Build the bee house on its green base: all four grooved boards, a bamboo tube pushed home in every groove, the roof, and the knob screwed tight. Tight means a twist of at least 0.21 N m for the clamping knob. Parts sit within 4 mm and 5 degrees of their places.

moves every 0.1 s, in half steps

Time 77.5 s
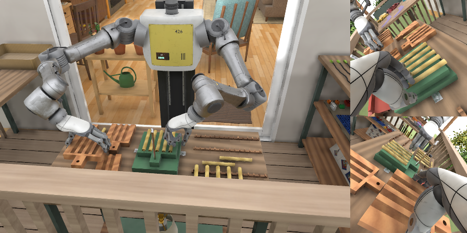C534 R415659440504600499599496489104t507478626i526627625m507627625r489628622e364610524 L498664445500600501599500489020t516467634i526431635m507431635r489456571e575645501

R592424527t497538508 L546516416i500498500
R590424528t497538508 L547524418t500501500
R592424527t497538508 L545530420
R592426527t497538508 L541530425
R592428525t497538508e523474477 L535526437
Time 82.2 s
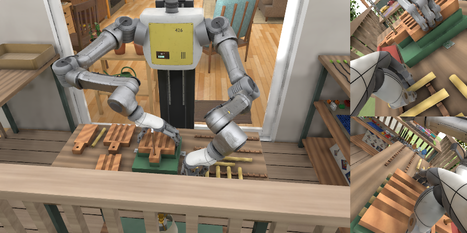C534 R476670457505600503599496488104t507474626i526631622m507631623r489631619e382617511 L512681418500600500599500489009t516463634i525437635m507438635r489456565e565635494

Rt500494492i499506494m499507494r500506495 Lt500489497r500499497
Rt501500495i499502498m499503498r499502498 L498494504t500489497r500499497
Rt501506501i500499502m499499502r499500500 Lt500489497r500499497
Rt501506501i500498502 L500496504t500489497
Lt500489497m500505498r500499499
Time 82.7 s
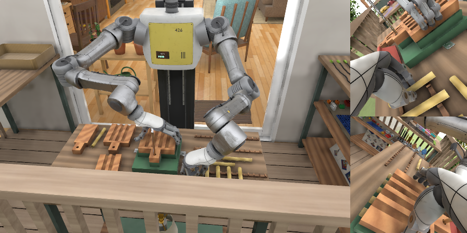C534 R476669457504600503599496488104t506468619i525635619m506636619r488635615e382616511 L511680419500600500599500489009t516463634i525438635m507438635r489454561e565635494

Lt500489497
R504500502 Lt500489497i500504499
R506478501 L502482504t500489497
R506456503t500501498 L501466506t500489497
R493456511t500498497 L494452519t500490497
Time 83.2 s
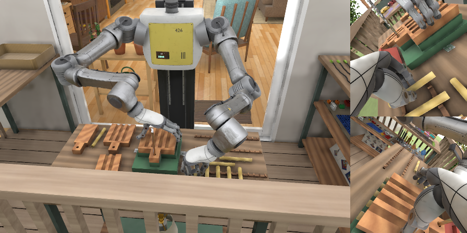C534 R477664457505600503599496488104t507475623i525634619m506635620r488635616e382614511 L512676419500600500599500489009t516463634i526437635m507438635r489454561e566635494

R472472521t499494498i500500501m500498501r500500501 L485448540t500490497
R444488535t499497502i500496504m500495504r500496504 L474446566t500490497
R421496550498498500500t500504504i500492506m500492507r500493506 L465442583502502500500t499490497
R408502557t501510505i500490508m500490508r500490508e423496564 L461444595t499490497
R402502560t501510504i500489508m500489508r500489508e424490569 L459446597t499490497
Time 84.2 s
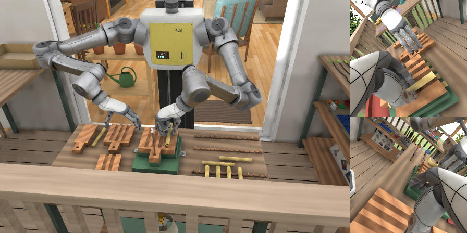C534 R436669481504600500599496490104t508480628i525618631m506619632r489620628e350609542 L485659457501600501599499487009t516463634i526437635m507438635r489454561e570646500

R459544527500500500500t500502501i500501500m501500500 L399494544t499490497
R482526514t500515504i500495502m500496501 L417498534502502502500t499490497
Rt500499500i500504499m500502500 L442502523t499490496
L470512504t499490496
R504496502 L488516487t499492498i499504499m500504499
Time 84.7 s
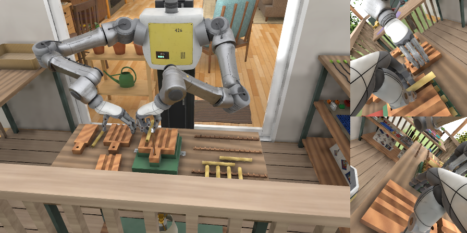C534 R432674483504600500599496489104t508485630i525618632m506618632r489619628e347610547 L468661462501600503599500486009t516463634i526437635m507438635r489454561e558646499

L498512486t500497500i500501500m500502500
Lt500500501i500499500m500500499
L502498502t500501500m500499500
Li500499500
Lt500501499i500499500m500499500
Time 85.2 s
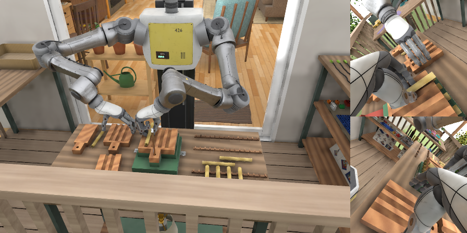C534 R432674483504600500599496489104t508484630i525618632m506618632r489619628e347610547 L468662461500600502599500486012t516465634i526436635m507436636r489454561e557647499

Lt500502500i500497500m500497500
Lt500502500
Lm500497500r500501503
L502496502i500499500r500501506
Li500499500r500503507
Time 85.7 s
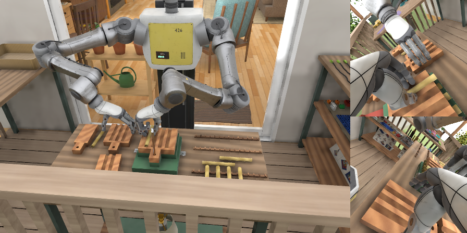C534 R432674483504600500599496489104t508484630i525618632m506618632r489619628e347610547 L468662461500600502599500486017t516467634i526433635m507433636r489455565e557647499

Lm500499500r500502507
hold
Lr500500503
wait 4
L504496500
hold
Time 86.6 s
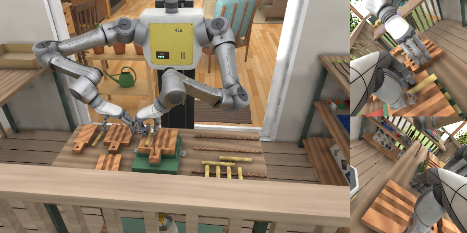C534 R432674483504600500599496489104t508484630i525618632m506618632r489619628e347610547 L468662461500600502599500486018t516467634i526432635m507432636r489457571e557647499

hold
hold
L502484504
L504474502t500502500i500498500m500498500
L516476498
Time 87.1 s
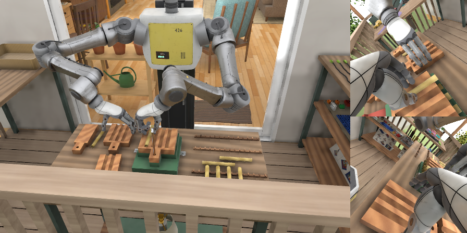C534 R432674483504600500599496489104t508484630i525618632m506618632r489619628e347610547 L468659460500600502599500486020t516468634i526431635m507431636r489457571e557645498

L533486492
L563494485
L586498478498498500500
R504496502 L600502474
L601502470
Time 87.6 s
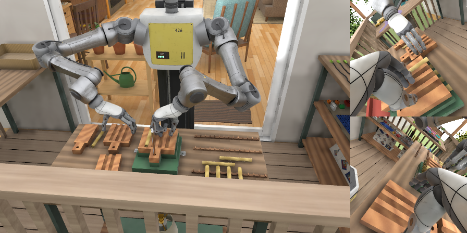C534 R432674483504600500599496489104t508484630i525618632m506618632r489619628e347610547 L487659455500600501599500487022t515469634i526430635m507430636r489457571e569645500

L598502458500498500500
L588504447
L577514434
L563524424500498498500
L559532418498498498500
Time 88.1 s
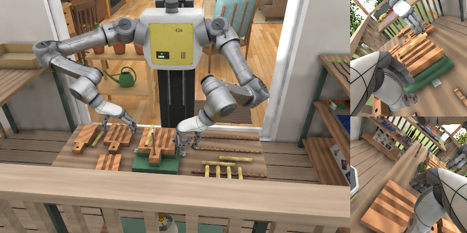C534 R432674483504600500599496489104t508484630i525618632m506618632r489619628e347610547 L507663438500600502599500488022t515469634i526430635m507430636r489457571e578641500

L557536421
L555538423498498500500
L554536425
L543528438496498498500
L531520456496498498500
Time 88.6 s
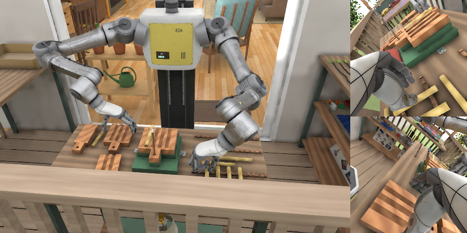C534 R432674483504600500599496489104t508484630i525618632m506618632r489619628e347610547 L520673420499600501599501490022t515469634i526430635m507430636r489457571e573634495

L516510480
L505500495
hold
hold
hold
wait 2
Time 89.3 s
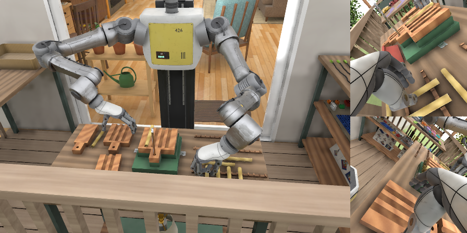C534 R432674483504600500599496489104t508484630i525618632m506618632r489619628e347610547 L521674418500600500599500490022t515469634i526430635m507430636r489457571e571632494

L498498502
hold
hold
hold
L502508504
L504522504500502500500t500498500i500502500m500502500
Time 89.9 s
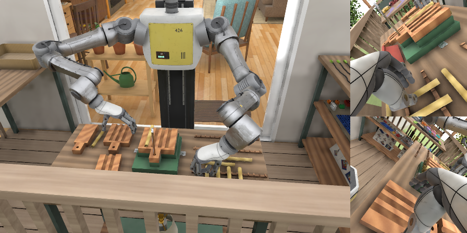C534 R432674483504600500599496489104t508484630i525618632m506618632r489619628e347610547 L521675418500600500599500490022t515469634i526430635m507430636r489457571e571632494

L502528504t501495500i500505500m500506500
L502524502t501495500
L500514502t501495500i500505500m500506500
L500506504t501496500i500505500m500506500
Lt500501500i500505500m500506500
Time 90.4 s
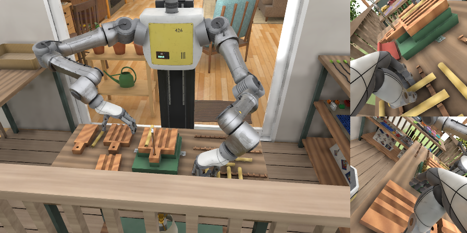C534 R432674483504600500599496489104t508484630i525618632m506618632r489619628e347610547 L521680418500600500599500489011t516464635i526437636m507437636r489457571e570634495

Lm500501499
Lt501494498i499501499m499503498
Lt502487497i499502499m499503498r500499498
L502494502t502484496i499503499m499505498r500500497
L502480502t501486496i499505498r500500497
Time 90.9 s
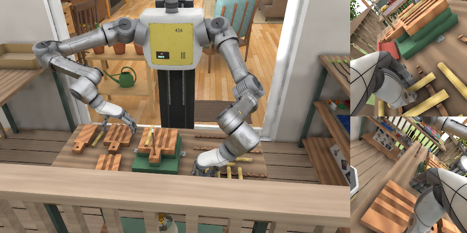C534 R432674483504600500599496489104t508484630i525618632m506618632r489619628e347610547 L521680418500600500599500489009t516463634i526438636m507438636r489456569e570634495

L499464506t501488497m500507497r500500497
L490460519t501489497r500500497
L478462537t501489497r500500497
L463460561500500502500t501488496r500500497
L449454579502500504500t501488496r500499497
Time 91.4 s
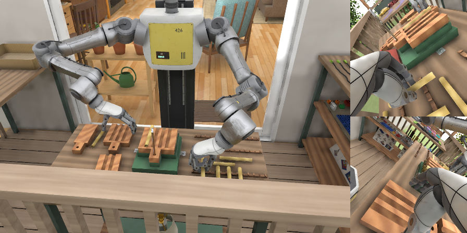C534 R432674483504600500599496489104t508484630i525618632m506618632r489619628e347610547 L517672424500600500599500489009t516463634i526438635m507438636r489456565e574637497

L444450587502500504500t501488496r500499497
L442450589502500504500t501488496
L440456592502500504500t501488496r500499498
L434462590505500505500t500488497
L423472582t500488497r500499499
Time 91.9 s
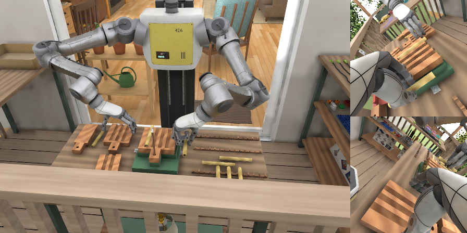C534 R432674483504600500599496489104t508484630i525618632m506618632r489619628e347610547 L501661447497600501599503489009t516463634i526438635m507438636r489455561e578644502

L412484571503500506500t500488497r499499499
L403490562t500488496
L406492554502500504500t500488496
L420496540502500504500t500488496
L443504525t500488496
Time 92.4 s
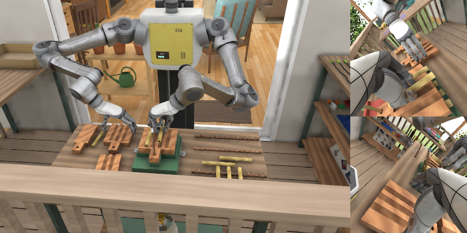C534 R432674483504600500599496489104t508484630i525618632m506618632r489619628e347610547 L478659461495600502599506490009t516463634i526438635m507438636r488454560e567649501

L470512504t500488496
L490516487t500491498i499504499m499505498
L501510488t500497499i500501499m500502499
L504502496t500501500i500499500m500499500
hold
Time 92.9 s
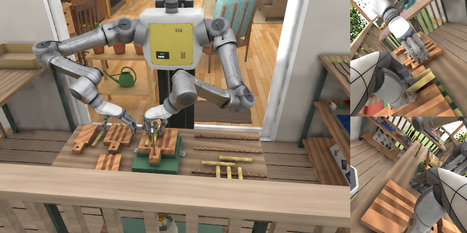C534 R432674483504600500599496489104t508484630i525618632m506618632r489619628e347610547 L474662460494600503599506490011t516464634i526437635m507438636r488454560e564649501

L502496502i500499500m500499500
Lt500501500i500499500m500499500
Lt500503500i500497500m500497500
Lt499504500i500497500m500497500
Lt500502500m500496500r500501503
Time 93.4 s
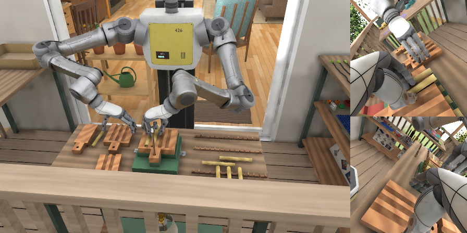C534 R432674483504600500599496489104t508484630i525618632m506618632r489619628e347610547 L474662460494600503599506490017t516467634i526434635m507435636r488454560e564649501

Lt500499500m500496500r500501504
Lt500499500i500499500
Lm500497500
Lm500497500
hold
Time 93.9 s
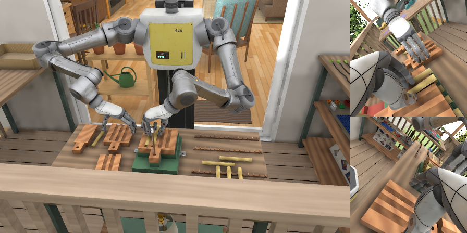C534 R432674483504600500599496489104t508484630i525618632m506618632r489619628e347610547 L474662460494600503599506490019t516467634i526433635m507432635r488455564e564649501

hold
hold
hold
Lm500498501
hold
hold
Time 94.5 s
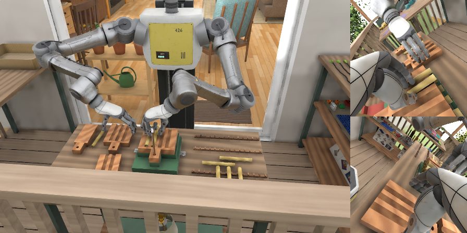C534 R432674483504600500599496489104t508484630i525618632m506618632r489619628e347610547 L474662460494600503599506490019t516467634i526432635m507431635r488455564e564649501

L502486502
L504474502t500502500i500498500m500496501r500501501
L516470496m500498500r501502504
L533478490i500498500m500500499r501501505
L562488481m500502499r501501505e531498506
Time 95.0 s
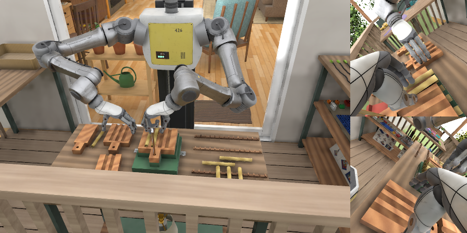C534 R432674483504600500599496489104t508484630i525618632m506618632r489619628e347610547 L477657459494600502599506490023t515469634i526431635m507428636r489456567e565647500

L587498472500498498500e544500511
L599506466r500500502
L600510460500500496500
L591514449
L581518436498500496500r500500501
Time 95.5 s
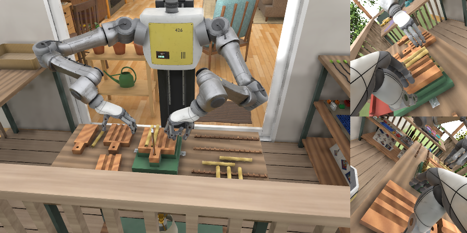C534 R432674483504600500599496489104t508484630i525618632m506618632r489619628e347610547 L500660449496600502599505490023t515469634i526430635m507430635r489456571e578645503

L574524429498500496500
L574528427498500496500
L572530429498500496500
L572530429
L572530429498500496500
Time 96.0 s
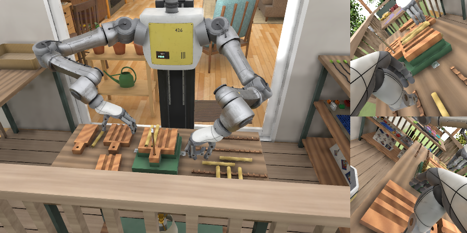C534 R432674483504600500599496489104t508484630i525618632m506618632r489619628e347610547 L519668430498600502599502490023t515469634i526430635m507430635r490456572e579639500

L568528431
L556524445498500496500
L541516459
L522506479
hold
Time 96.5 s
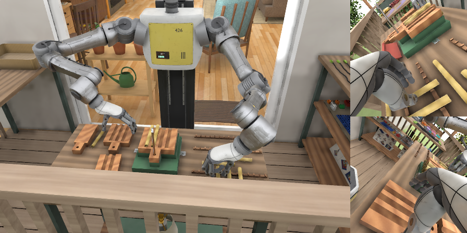C534 R432674483504600500599496489104t508484630i525618632m506618632r489619628e347610547 L532674417499600501599501490023t515469634i526430635m507430635r490456572e575630495

L500498502498500498500
hold
L500498504
L498510504
L500522504t500498500i500501500m500501500
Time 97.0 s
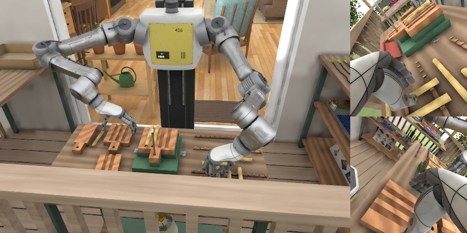C534 R432674483504600500599496489104t508484630i525618632m506618632r489619628e347610547 L532675417500600500599500490023t515469634i526430635m507430635r490456572e574631495

L500528502498502500500t501495500i500504500m500504500
L500524502t501495500m500504500
L500514504t501495500i500505500m500504500
L502504504t501495500i500505500m500505500
Lt500501500i500505500
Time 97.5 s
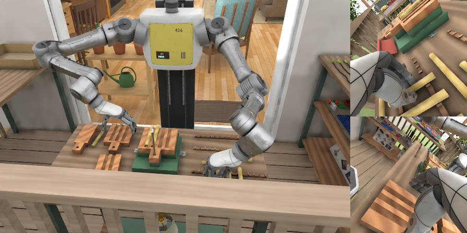C534 R432674483504600500599496489104t508484630i525618632m506618632r489619628e347610547 L532681417500600500599500489012t516464635i526436635m507435635r490456572e574633495

Li500503500m500505500
Lt501495498i499501499m500501499
Lt501488497i499501499m500501499r500500498
Lt502484496i499503499m499502499r500500497
Lt501487496i499506498m499504498r500500497
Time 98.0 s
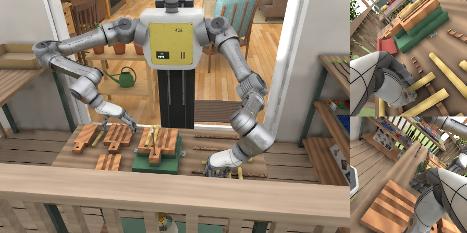C534 R432674483504600500599496489104t508484630i525618632m506618632r489619628e347610547 L532681416500600500599500489009t516462634i525436635m507436635r490456570e573633495

Lt501489497m499505498r500500497
L498496504t501490497r500500497
Lt501489497r500500497
Lt501489497r500500497
L500496504t501488497r500499497
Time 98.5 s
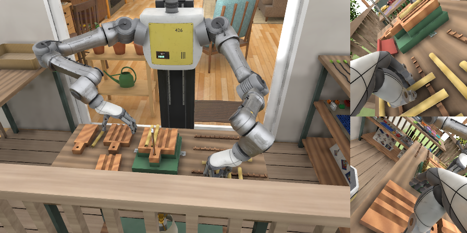C534 R432674483504600500599496489104t508484630i525618632m506618632r489619628e347610547 L532680417500600499599500489009t516462634i525437635m506437635r490456565e574633495

Lt501488497r500499497
L500488504t500488496r500499497
L500472504t500488496
L495462511t500489496r499499498
L484464520t500489496
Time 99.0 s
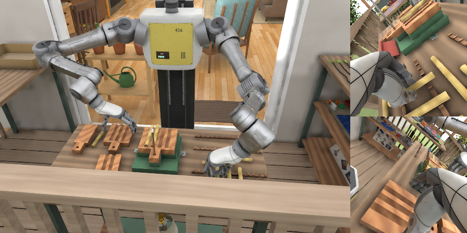C534 R432674483504600500599496489104t508484630i525618632m506618632r489619628e347610547 L531676417500600499599500489009t516462634i525437635m506437635r489455561e575632495

L466470536502500502500t500489497r500498499
L446468553t500489497
L433464564502500504500t500489497
L430460569t500489497
L428460569502500504500t500489496
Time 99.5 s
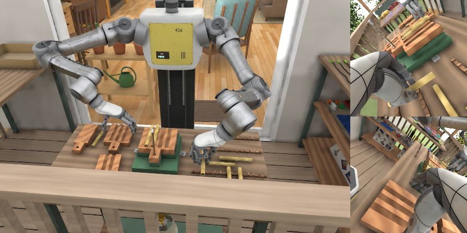C534 R432674483504600500599496489104t508484630i525618632m506618632r489619628e347610547 L517668430499600500599501489009t516462634i525437635m506437635r489453560e578639500

L428462569502500504500t500489496
L426462569502500504500t499489496
L426466571502498504500t499489497
L426470571502498504500t499489497
L426476573503500506500t499489497
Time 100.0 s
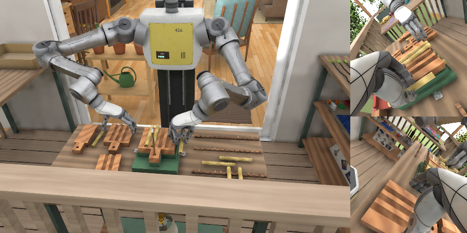C534 R432674483504600500599496489104t508484630i525618632m506618632r489619628e347610547 L498660448497600501599504490009t516462634i525437635m506437635r489453560e576645502

L426480571t499489497
L431482567502500504500t499489497
L444490555t499489497
L464502536t499489496
L482506520t499489496
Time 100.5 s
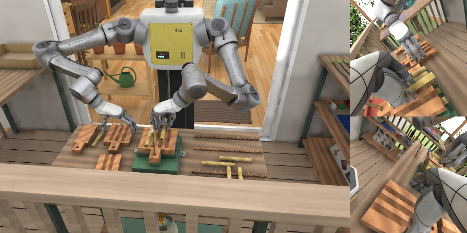C534 R432674483504600500599496489104t508484630i525618632m506618632r489619628e347610547 L482657462494600502599506490009t516462634i525437635m506437635r489453560e570649502

L495504509500500502500t499489496
Lt498489497
L502496502500500502500t498489497
Lt498489497
L502502498t498489497
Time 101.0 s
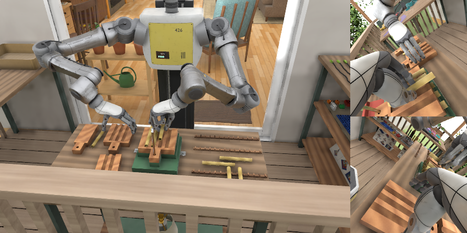C534 R432674483504600500599496489104t508484630i525618632m506618632r489619628e347610547 L481658463493600502599507490009t516462634i525437635m506437635r489453560e569650503

L503512492500502500500t498489496
L503518488t499494498i500503499m500502499
L500514486502502500500t500500499i500501500m500501500
L501506488t500501500i500499500m500499500
L501500494
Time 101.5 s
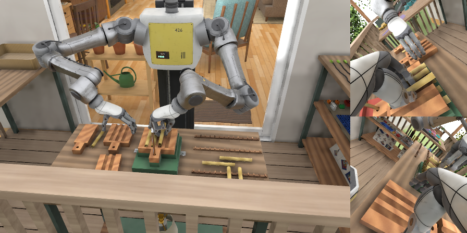C534 R432674483504600500599496489104t508484630i525618632m506618632r489619628e347610547 L481662460494600504599507489011t516464634i526436635m506436635r489453560e568650503

L502496500t500501500i500498500m500498500
L502494502
L502492502t500502500i500497500m500497500
Lt500502500i500498500r500501503
Lr500503506
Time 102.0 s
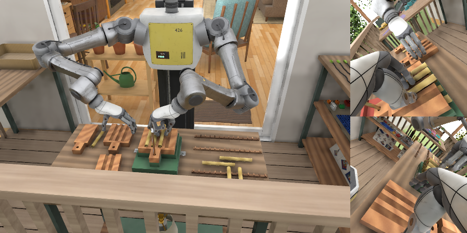C534 R432674483504600500599496489104t508484630i525618632m506618632r489619628e347610547 L481661460494600504599507489016t516466634i526433635m506433635r489453561e568650502

Lr500503507
Lr500502507
Lr500501505
hold
L502498500r500500502
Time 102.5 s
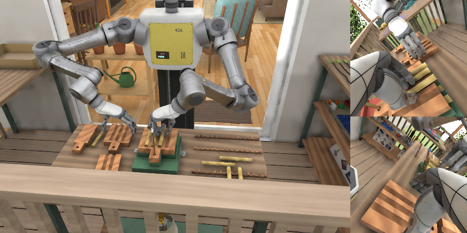C534 R432674483504600500599496489104t508484630i525618632m506618632r489619628e347610547 L481661460494600504599507489017t516466634i526433635m506432635r489457570e568650502

hold
hold
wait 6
L501496510t500497500i500503500m501503500
L500496516498500498500t501496500i500505500m501505500
L500498514495500493500t501496500i500505500m500505500
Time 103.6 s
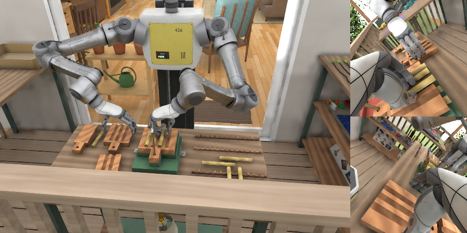C534 R432674483504600500599496489104t508484630i525618632m506618632r489619628e347610547 L481661461494600503599506489013t516464634i526435635m507435635r489457571e568650503

L499502506495498489500t501496500i500505500m500505500
L500504502497498490500t501496500i500505500m500505500
L500504502t500501500i500502500m500505500
L502504504t500497499i499502499m500501499
Lt501492497i499503498m499502498r500500498
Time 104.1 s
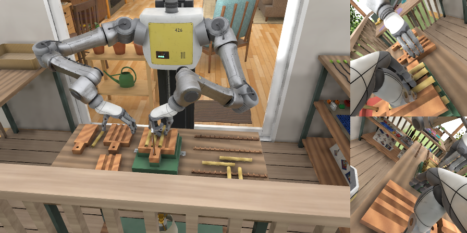C534 R432674483504600500599496489104t508484630i525618632m506618632r489619628e347610547 L480662461500600500599500490006t516463634i526440636m507441636r489457571e568649502

Lt501490498i499504499m500503499r500500497
Lt501492498m500504499r500500497
L502498502t500495499m500503499
L502488502t500499499i500501499m500500499r500500501
L504476500m500501500r500500502
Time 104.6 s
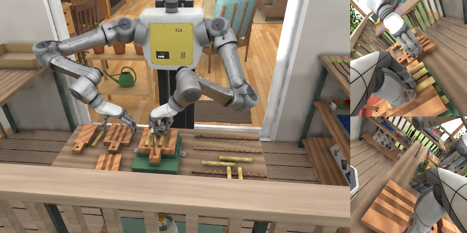C534 R432674483504600500599496489104t508484630i525618632m506618632r489619628e347610547 L480662461500600501599500490001t517459634i525442635m507441635r489457568e568649502

L512470497500492500500t500501500i500499500m500499500
R502496502 L523472493500482500500t499505501i500494501m500495501
L544484485500464500500t498509501i500491501m500491500r500500501
L563496474500450498500t498509500i500490500m500490500
L575504469502440498500t499506500r500500501
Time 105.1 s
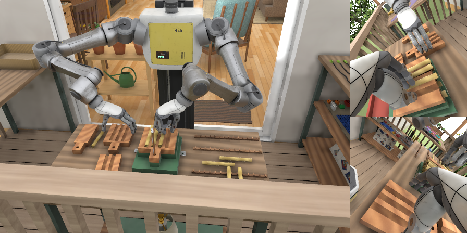C534 R432674483504600500599496489104t508484630i525618632m506618632r489619628e347610547 L489658458501600501599499513017t516467634i525434635m507433635r489457571e574649503

L579508467500436498500e542528535
L579514468500436498500
L577520469500436498500
L579526466502436498500
L579532466502436498500
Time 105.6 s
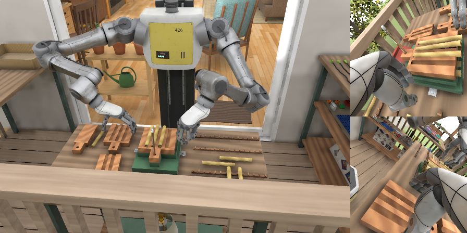C534 R432674483504600500599496489104t508484630i525618632m506618632r489619628e347610547 L508662449501600503576498565023t515469634i525430635m507430635r489457571e584655512

L579536466500436498500
L579536468500434496500
L579538468500436496500
L575536469502438496500
L561530475500448498500
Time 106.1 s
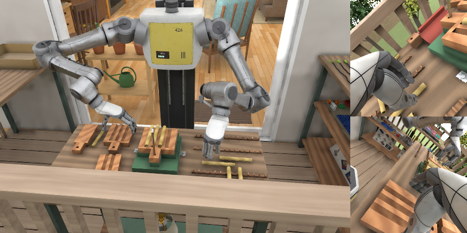C534 R432674483504600500599496489104t508484630i525618632m506618632r489619628e347610547 L528672440500600505529496596023t515469634i525430635m507430635r489457571e588662520

L546522480500460498500
L527512491500478498500
hold
hold
hold
